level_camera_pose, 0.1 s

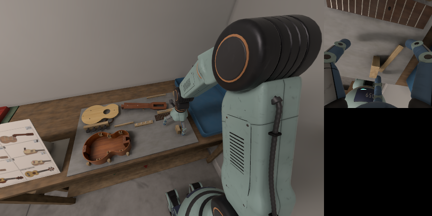R 89 622 389, -4 100 1, 100 4 -4, 127, tips 0 -72 146, 62 36 146, -62 36 147. Base. Camera 667, 0 77 64, 100 0 0
R522655347496600501600504496127t500500500i500500500m500500500 B500500500

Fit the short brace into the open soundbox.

R523657347496600501600504496128t500500499
